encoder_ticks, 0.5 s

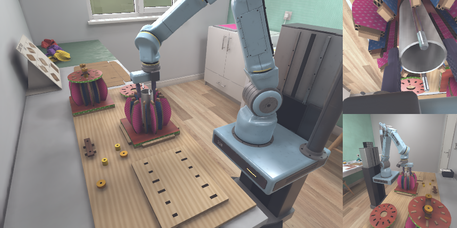R joints 24 16 -10 115 -12 58 -142, 412 -223 184, 0 0 -100, 100 0 0, 49. Torso joints 446. Base. Camera 677 475 540, -38 -76 -53, -89 45 0
2318,2228,1931,3357,1910,2707,438,49,446,0,0,2048

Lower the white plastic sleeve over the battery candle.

2322,2240,1934,3369,1923,2677,443,45,446,0,0,2048
